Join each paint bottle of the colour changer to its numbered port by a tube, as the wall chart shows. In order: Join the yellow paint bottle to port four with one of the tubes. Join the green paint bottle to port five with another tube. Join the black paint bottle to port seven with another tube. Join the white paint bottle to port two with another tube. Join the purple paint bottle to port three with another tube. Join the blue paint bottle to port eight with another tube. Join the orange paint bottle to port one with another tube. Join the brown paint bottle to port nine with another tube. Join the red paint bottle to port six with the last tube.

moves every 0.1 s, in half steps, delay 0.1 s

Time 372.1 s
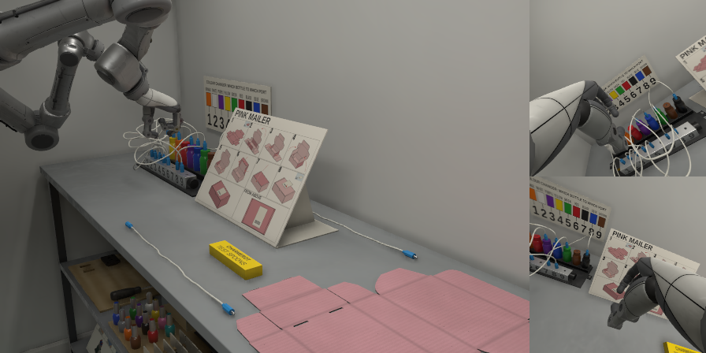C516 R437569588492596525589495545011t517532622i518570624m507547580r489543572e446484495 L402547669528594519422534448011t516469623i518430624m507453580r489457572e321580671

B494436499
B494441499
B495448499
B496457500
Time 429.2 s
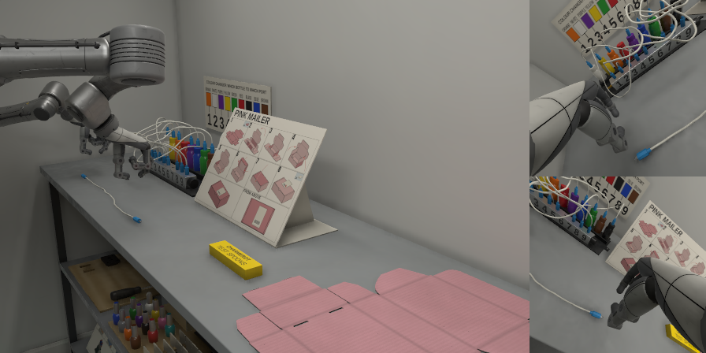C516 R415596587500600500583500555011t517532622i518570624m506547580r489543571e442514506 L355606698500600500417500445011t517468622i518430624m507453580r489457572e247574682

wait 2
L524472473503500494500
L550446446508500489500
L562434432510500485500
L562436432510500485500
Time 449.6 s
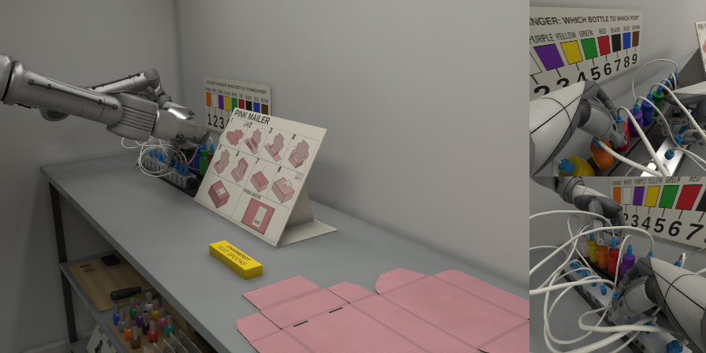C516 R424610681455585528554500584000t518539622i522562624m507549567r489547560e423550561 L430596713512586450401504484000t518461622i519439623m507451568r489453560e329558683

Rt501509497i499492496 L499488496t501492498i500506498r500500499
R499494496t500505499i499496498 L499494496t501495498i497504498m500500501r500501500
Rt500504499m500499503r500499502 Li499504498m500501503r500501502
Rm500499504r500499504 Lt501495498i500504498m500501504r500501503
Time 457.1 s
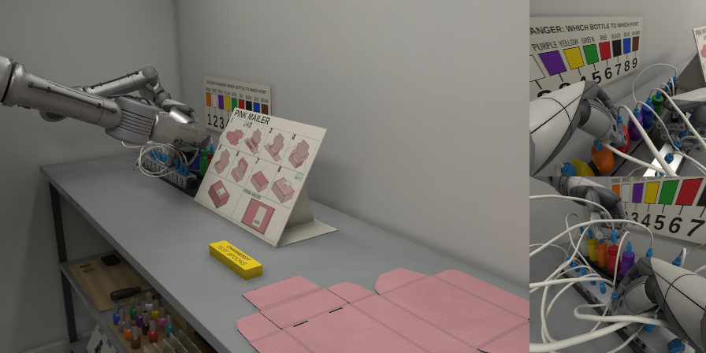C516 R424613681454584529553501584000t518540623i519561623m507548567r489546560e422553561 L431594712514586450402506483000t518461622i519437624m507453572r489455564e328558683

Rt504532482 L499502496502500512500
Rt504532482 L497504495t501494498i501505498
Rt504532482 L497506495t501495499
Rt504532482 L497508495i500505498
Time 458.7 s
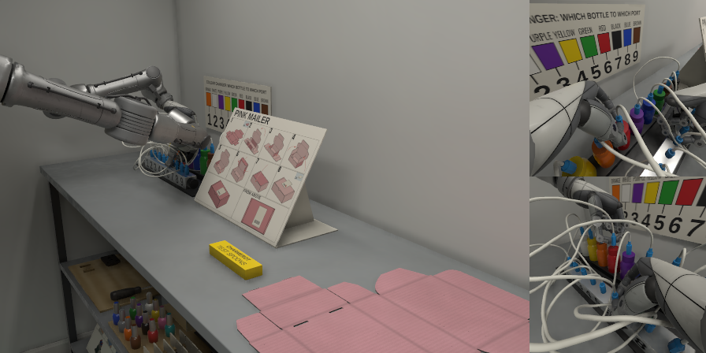C516 R424613681454584529554501584000t518540623i519561623m507548567r489546560e421553561 L431597713508587451401500483000t518461622i519437624m507452568r489454561e331556682

Rt504532482 Lt502483493i503516492m500500502r500501501
Rt504532482 L497502494t503473487i505525484r500501502
Rt504532482 L497504494t504468483i505529479m500500501r500500501
Rt504532482 L499506494t504468483m500500499r500499499
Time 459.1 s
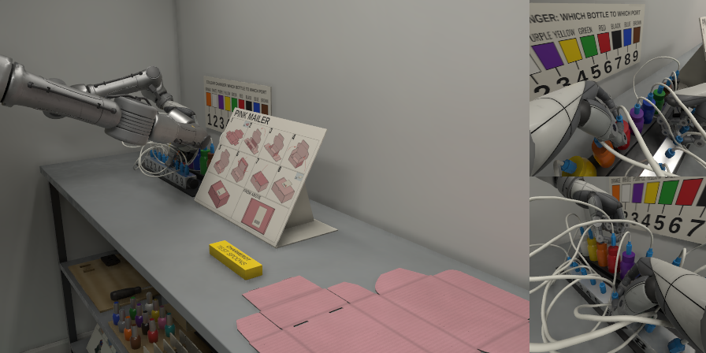C516 R424613681454584529554501584000t518540623i519561623m507548567r489546560e421553561 L430597713508587451401500483000t518460622i520439623m507452570r489454562e331556682

Rt504532482 L499508494t504468483
Rt504532482 L499510494t504468483i506528480m500500498
Rt504532482 L499512494t504468483
Rt504532482 L499512494t504468483
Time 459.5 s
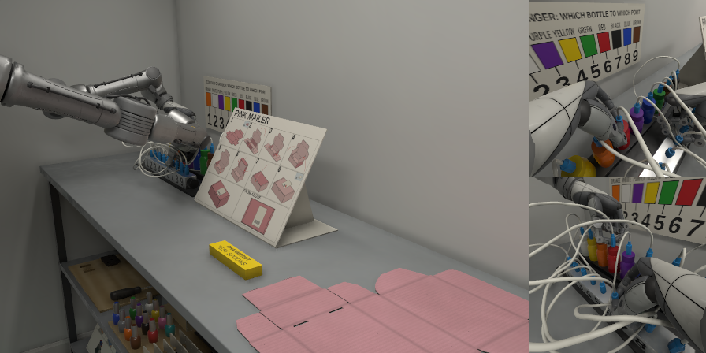C516 R424613681454584529554500584000t518540623i519561623m507548567r489546560e421553561 L430597713508587451401500483000t518461622i520439623m507452568r489453561e331556682

Rt504532482 L499512494t504468483
Rt504532482 L499514494t504468483
Rt504532482 L499516494t504467483
Rt504532482 L497518494t504467483
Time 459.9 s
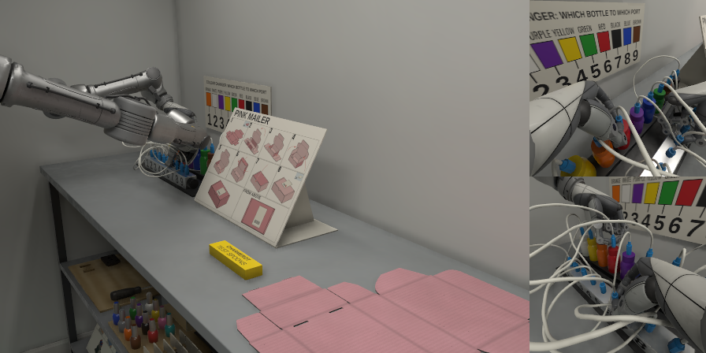C516 R424612681454584529554500584000t518540623i519562624m507548567r489546560e421553561 L430598713509587451401500483000t518461622i519439622m507452568r489453561e332556682

Rt504532482 Lt504467483
Rt504532482 Lt504467483i506528481
Rt504532482 L499506494t504468483
Rt504532482 L499500494t504467483
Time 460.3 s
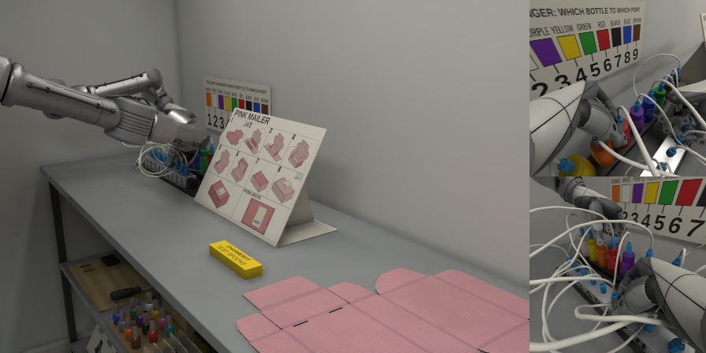C516 R424612681454584529554500584000t518540623i519561624m507548567r489546560e421553561 L430599713508587451401500483000t518461622i519439623m507452568r489453561e331556681

Rt504532482 L499496494t504468483
Rt504532482 L499494494t504467483
Rt504532482 L499494494t504468483
Rt504532482 Lt504468482
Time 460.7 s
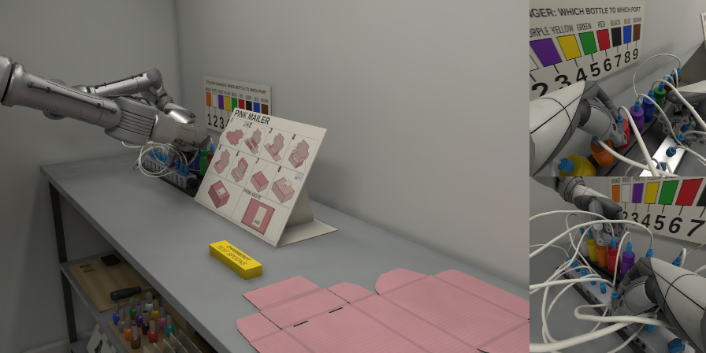C516 R424612681453584529553501584000t518540623i519561624m507548567r489546560e422553561 L430599713508587451401500483000t518460622i519439623m507452568r489453561e331556682

Rt504532482 L499494494t504468482
Rt504532482 Lt504468482
Rt504532482 Lt504468482
Rt504532482 Lt504468482
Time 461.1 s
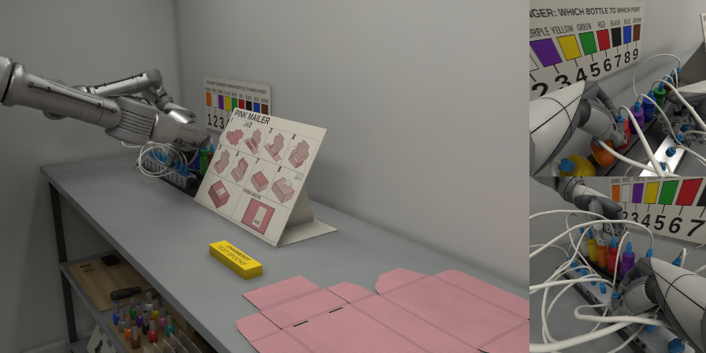C516 R424612681453584529553501584000t518540623i519561624m507548567r489546560e422553561 L430598713508587451401500483000t518460622i519439623m507452568r489453561e331557682

Rt504532482 Lt504468482
Rt504532483 Lt504469483i506528480
Rt503527485i505475483m500500502r500500502 Lt503473486i505524484m500500502r500500501
Rt501512494i502489493m500499506r500499505 Lt501488494i502510494m499501506r500502505
Rt499496499i499504499m500498509r500497508 Lt499504499i499495500m499502509r500503508
Rt499492499i499509500m499499506r500499506 Lt499508500i499491501m500501506r500501506
Rt499492500i499509501m499500504r500499508 Lt498508500i498491501m500500503r500501506
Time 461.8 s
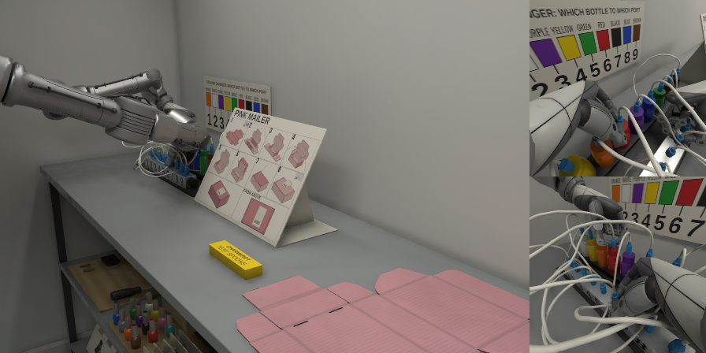C516 R424612681453584529554500584002t518537622i519563623m507547574r489544566e422553561 L431598713508587451401500483002t518463622i519436623m507454575r489456567e331557682

Rt499494500m499500505r500499507 Lt499506500m500500502
Rt500498500i500501500m500500505r500499506 Lt500502500i500499500m500500502
Rm500501506 Li500501500m500500502
R510476487t500501501i500499500m500501506r500500499 L495486503t500499500m500500503
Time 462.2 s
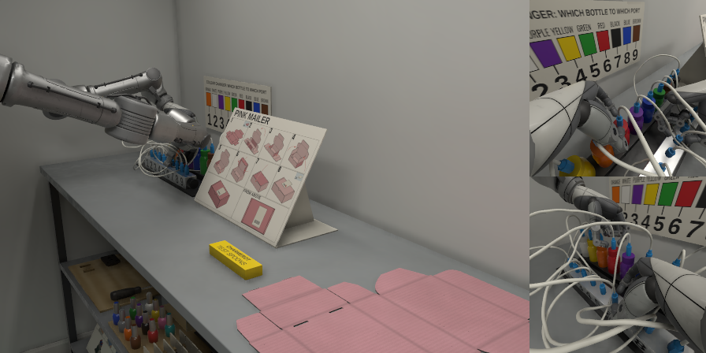C516 R424612681454584529554500584012t516531622i518571624m506547578r489543574e422553561 L431598713508587451401500483012t516469622i518429624m507453578r489457571e331556682

R530442476t500501500m500500506r500500497 L494470511
R543418468t500501500m500500503 L494458515
R545408466m500500498 L494454513
R538406471500500500500m500499498 L494448513502498500500m500499500
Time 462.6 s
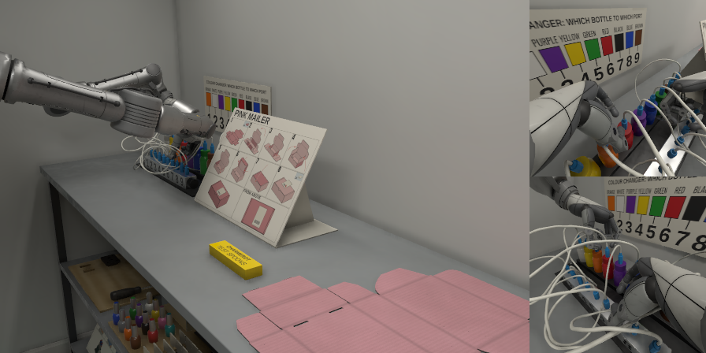C516 R431601677454584529554500584011t517532622i518570624m507547584r489543572e429545555 L430593716508587451401500483011t517468622i518430624m507454580r489457571e332552683

R532402476500502498500m500500498 L494438511
R521398483501502496500m500500498 L493426505504498499500
R512396488499502496500 L496414501506498497500
R503396490499504494500 L496406497506496497500
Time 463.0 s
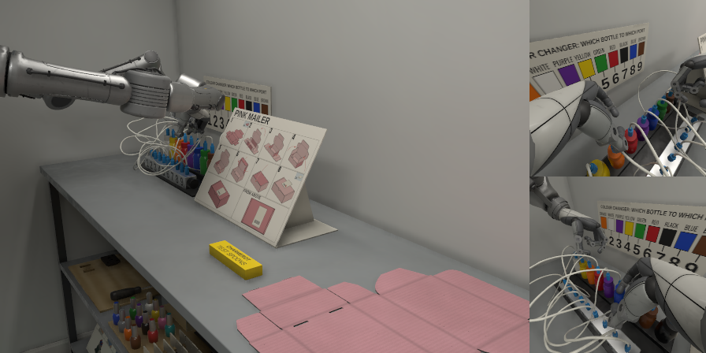C516 R437580673456585530555499583011t517532622i518570624m507547580r489543572e435531550 L429579719510588454402501482011t517468622i518430624m507453580r489457571e330548686

R501398494499504492500 L497404495505496497500
R499426496 L497430495504498499500e503468510
L499468496
R498496498
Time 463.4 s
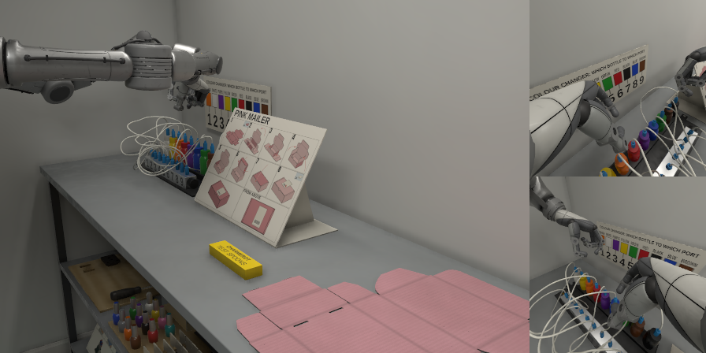C516 R437563673460587530557497582011t517532622i518570624m507547580r489543572e436520549 L429563719512590457402503480011t517468622i518430624m507453580r489457571e328543689

R500500498
hold
L497496494
hold
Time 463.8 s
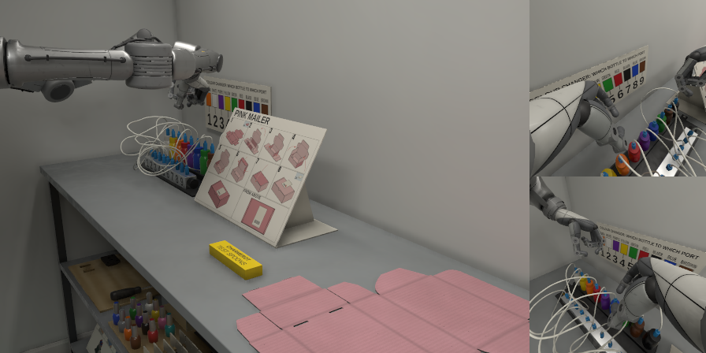C516 R438563673460586530557497582011t517532622i518570624m507547580r489543572e436521549 L430563719512589457402503480011t517468622i518430624m507453580r489457571e328543689

R497496494
hold
hold
hold
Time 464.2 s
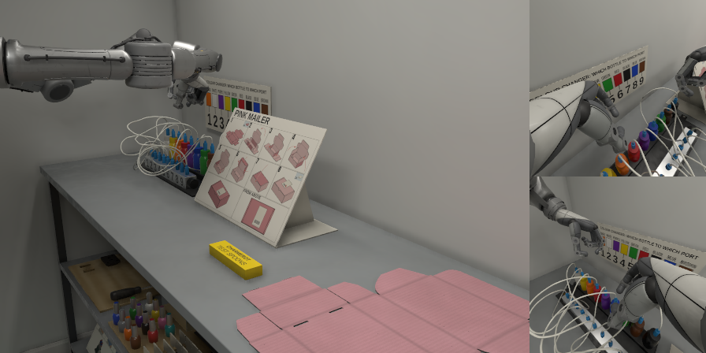C516 R438563673460586530557497582011t517532622i518570624m507547580r489543572e436520549 L429563719512589457402503480011t517468622i518430624m507453580r489457571e328543689

hold
R485500466501504492500 L458500484506496497500
R471504433500510484500 L415506470513490494500
R461504416501510482500 L392508461515490492500
R457504415499510482500 L392504461515490492500
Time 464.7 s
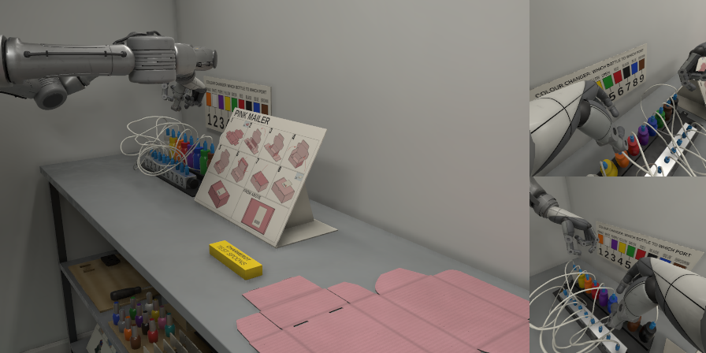C516 R435564664468589532560493580011t517532622i518570624m507547580r489543572e440512538 L419564716516592464403507476011t517468622i518430624m507453580r489457571e310557692

R461508418499510482500 L398508463513490494500
R465510420497510481500 L400512464513492494500
R467512421496510483500 L400512464513492494500
R465510420496510483500 L400510464515492494500
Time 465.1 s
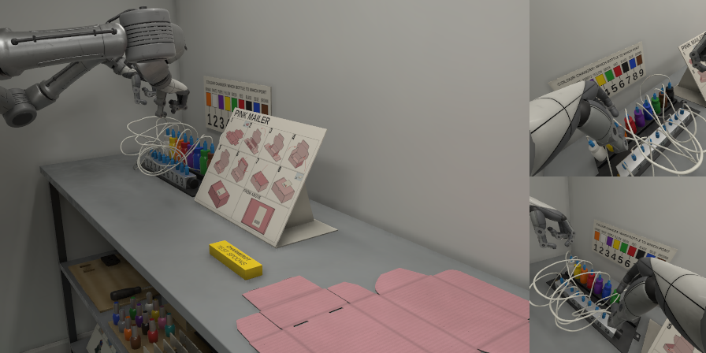C516 R428566650481592534564485576011t517532622i518570624m507547580r489543572e442504530 L400566710523594474406515470011t517468622i518430624m507453580r489457571e292566691

R463510418497510481500 L398508463515492494500
R463510418499510482500 L398508463515490494500
R463510420499510482500 L398510463513490494500e403534460
R466508427497510481500 L408510465513492496500e413532456
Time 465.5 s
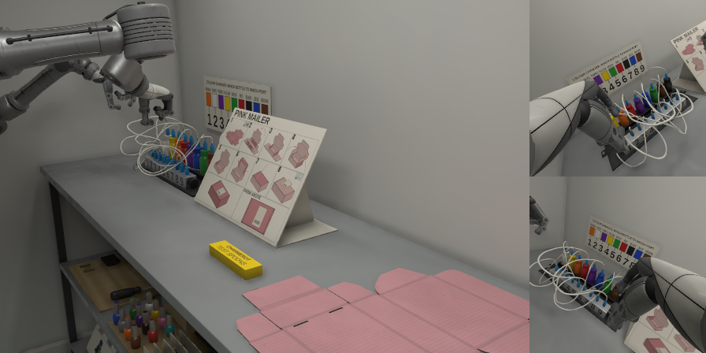C516 R421568633495594535567477571011t517532622i518570624m507547580r489543572e443503521 L379568704530595487409524466011t517468622i518430624m507453580r489457571e268574686

R478504453498506488500 L441506476508496499500e447518472
R493502481 Le481504491
L498502498500500502500
hold
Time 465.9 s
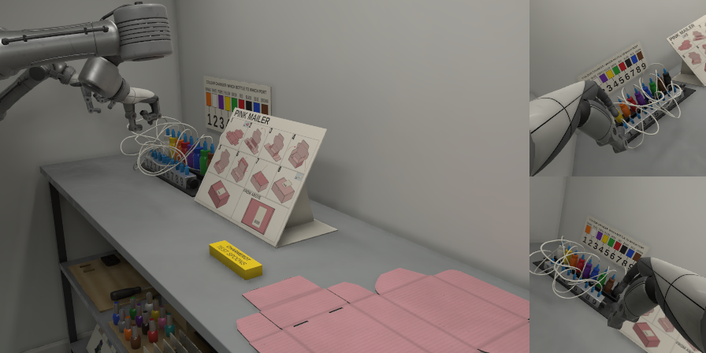C516 R417569623505594534568471568011t517532622i518570624m507547580r489543572e443504518 L367569699533594495411529464011t517468622i518430624m507453580r489457571e256578680

hold
R504496531498492512500
R513496568499486522500
R519494592499486524500
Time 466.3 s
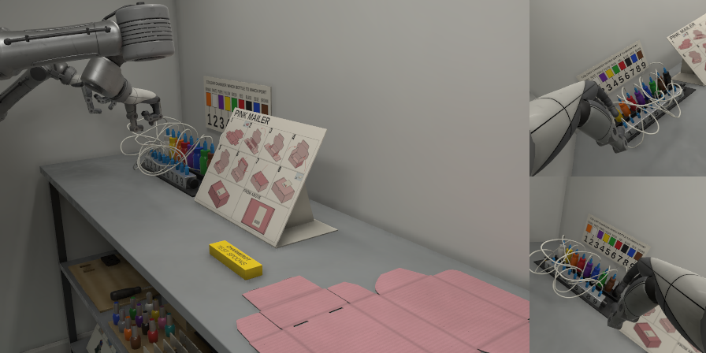C516 R418569628499594533567476570011t517532622i518570624m507547580r489543572e443503521 L366569699532594495411528464011t517468622i518430624m507453580r489457571e255578680

R523492596501488522500
R523490598501488520500
R521490598501488520500
R519494598501488518500 L499496496
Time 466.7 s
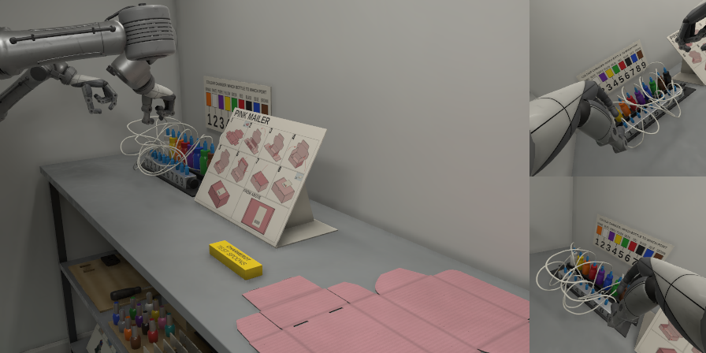C516 R422569649481593531563488577011t517532622i518570624m507547580r489543572e441504534 L367570700532594495411528464011t517468622i518430624m507453580r489457571e255578680

R521504596503490519500
R521524592503490519500
R521542584502490516500
R515564567502492512500
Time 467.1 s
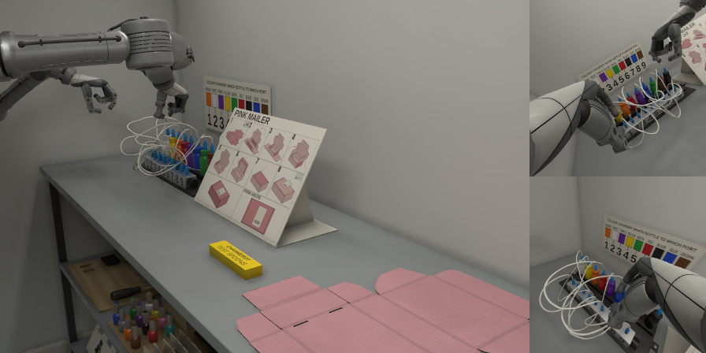C516 R425571669466590528557496582011t517532622i518570624m507547580r489543572e436517550 L367569699532594495411528464011t517468622i518430624m507453580r489457571e256578680

R510582546503496510500
R505594523503498506500
R503598510503498505500
R501602504
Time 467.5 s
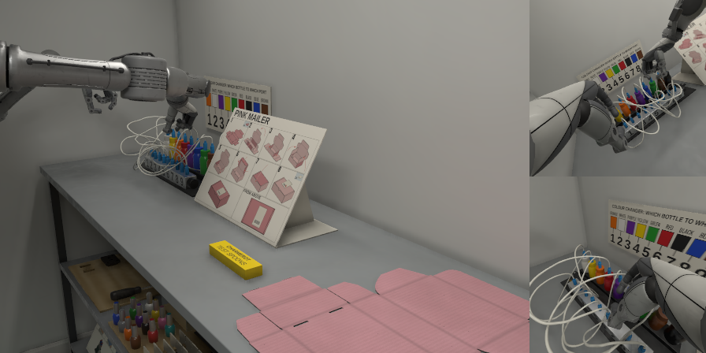C516 R427589678458587526554501584011t517532622i518570624m507547580r489543572e430535557 L367569699532594495411528464011t517468622i518430624m507453580r489457571e256578680

R500596502502500502500
R500562500
hold
hold
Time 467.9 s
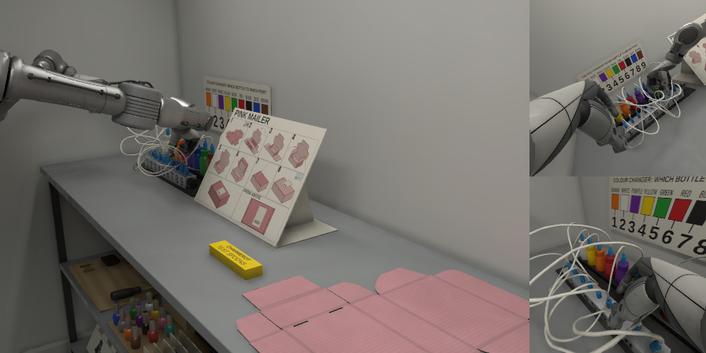C516 R427605679457586526553501585011t517532622i518570624m507547580r489543572e426546559 L367569699532594494411528464011t517468622i518430624m507453580r489457571e256578680

hold
R499498496
hold
R500500498
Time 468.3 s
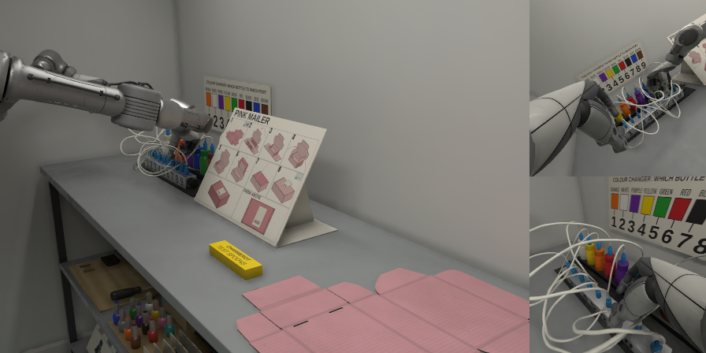C516 R427605679457586526553501585011t517532622i518570624m507547580r489543572e426546559 L367569699532594494411528464011t517468622i518430624m507453580r489457571e256578680

hold
hold
hold
R494506499
R487516504
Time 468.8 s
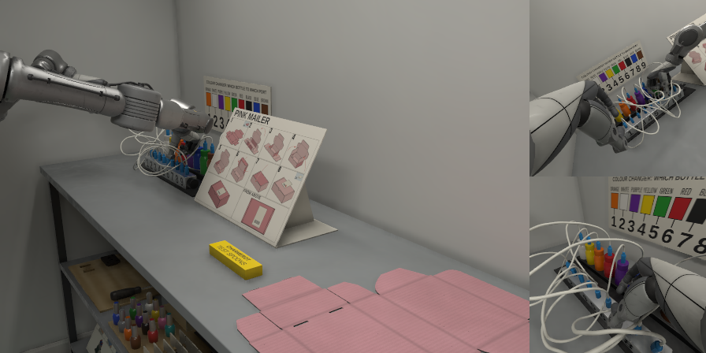C516 R427606679457586526553501585011t517532622i518570624m507547580r489543572e426546560 L367569699532594494411528464011t517468622i518430624m507453580r489457571e256578680

R485522506
R485522504
R485522504
R485522504
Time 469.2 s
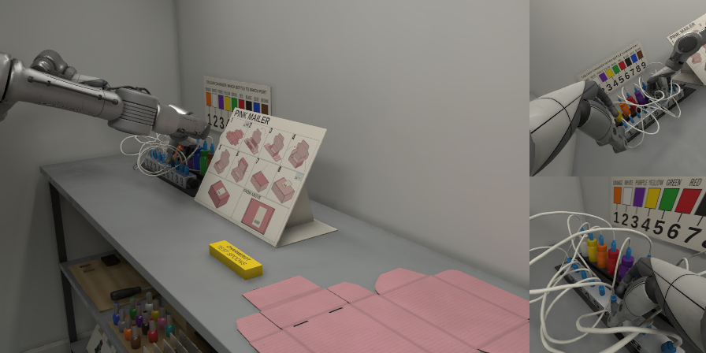C516 R424611681457586526553501585011t517532622i518570624m507547580r489543571e423549562 L367569699532594494411528464011t517468622i518430624m507453580r489457571e256578680

hold
R496504497
Rm500500501
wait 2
R496494497t500501500i500498500
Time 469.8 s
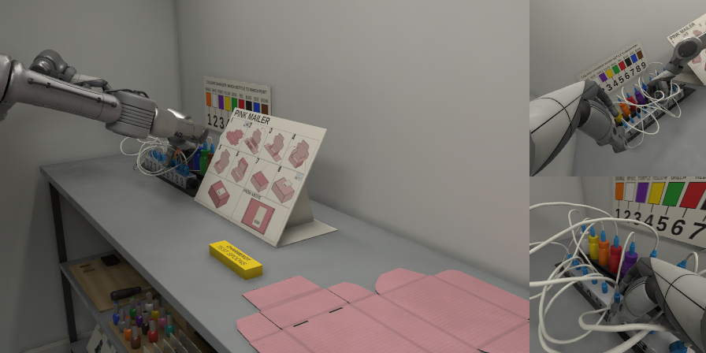C516 R423613682457587526553501585011t517532622i518570624m507547580r489543571e422550563 L367569699532594494411528464011t517468622i518430624m507453580r489457571e256578680

R496492497t501505500i501495500
hold
Rt501505500i501495500
Rt501505500i500495500
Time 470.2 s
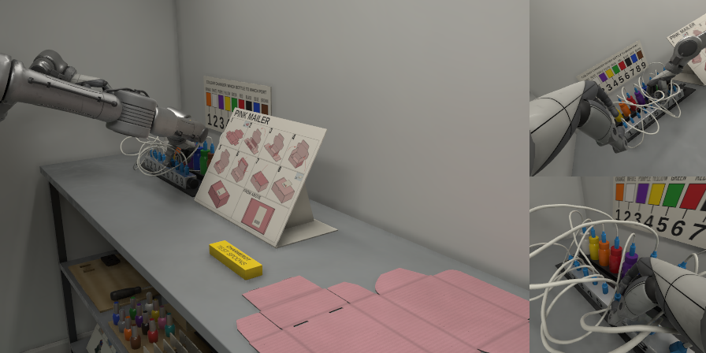C516 R423612682457586526553501585004t517536622i519565624m507547580r489543571e422550563 L367569699532594494411528464011t517468622i518430624m507453580r489457571e256578680

Rt501505500i500495500
Rt501506498i501493497m500500499
Rt502518492i504481489m500500497r500501497
R499500496t504529485i506472480m500500496r500500497
R499500496t504532483i507470478r500500497
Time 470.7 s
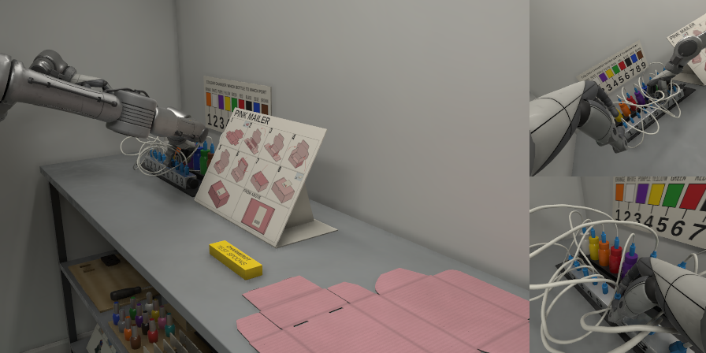C516 R423612682457586526553501585000t518539622i519562624m507547578r489544570e422550563 L367569699532594494411528464011t517468622i518430624m507453580r489457571e256578680

R499502496t504532483i507470479m500500497r500500497
R498504498t504532483m500500497r500500497
R498506498t504531484m500500497r500500497
Rt504531484m500500497r500500497
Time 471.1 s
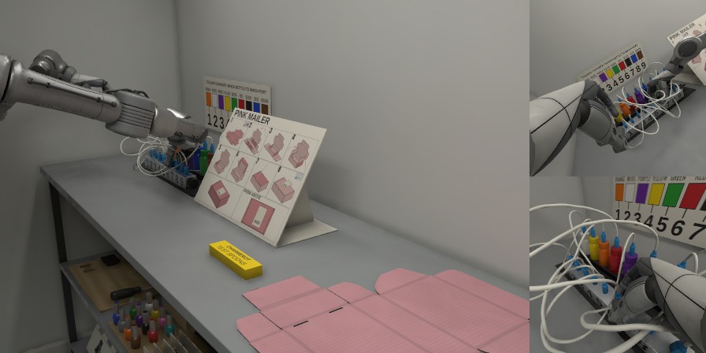C516 R423612682457586526553501585000t518539622i519562624m507547575r489544567e422550563 L366569699532594495411528464011t517468622i518430624m507453580r489457571e256578680

R498508498t504531484m500500497r500501497
R498510498t504531484m500500497r500501497
R499512496t504532484m500500497r500501497
R499512496t504532484m500501497r500501497
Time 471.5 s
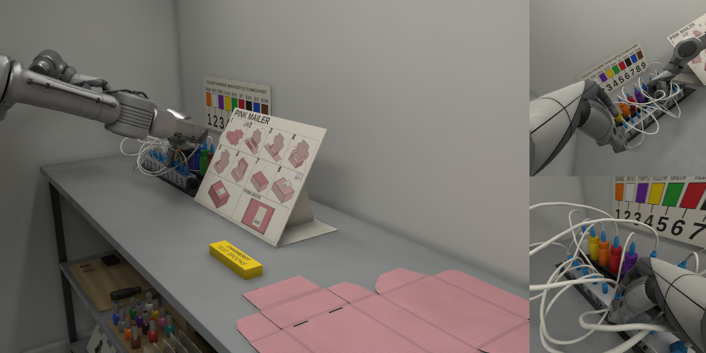C516 R423613682457586527553501585000t518539622i519562623m507547570r489545563e421551563 L366569699532594495411528464011t517468622i518430624m507453580r489457571e256578680

R498512498500500500500t504532484
Rt504532484m500501499r500501498
R499506496t504532484
R499502496t504532484
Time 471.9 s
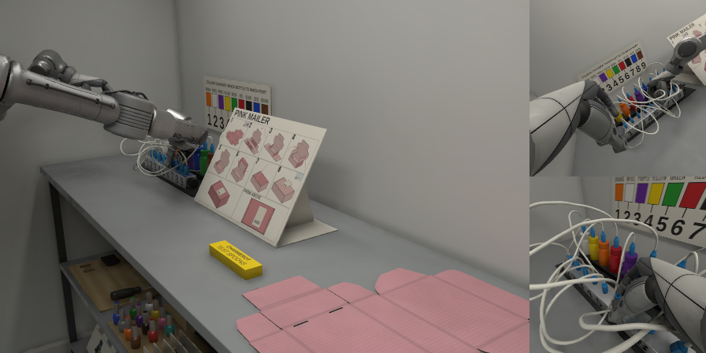C516 R423613682457586527553500585000t518539622i519562623m507548568r489546561e421551563 L366569699532594495411528464011t517468622i518430624m507453580r489457571e256578680

R498498498t504531484
R498496498t504532484
Rt504532484
Rt504532483
